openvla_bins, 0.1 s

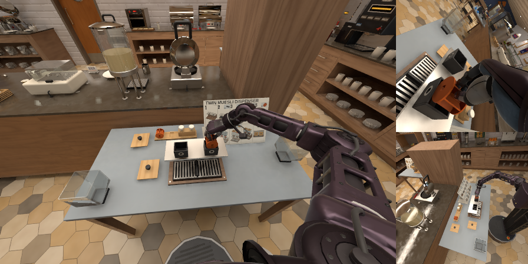R 63 31 616, -8 54 83, -100 -4 -7, 0, tips 12 33 104, 19 43 105, 5 45 105, -9 36 47, -18 36 43. Base. Head -14 46. Camera 713, 0 -70 -72

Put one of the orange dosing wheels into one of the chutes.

128 130 130 128 128 128 0 128 128 128 128 128 128 128 128 128 128 128 128 128 128 128 128 128 128 128 128
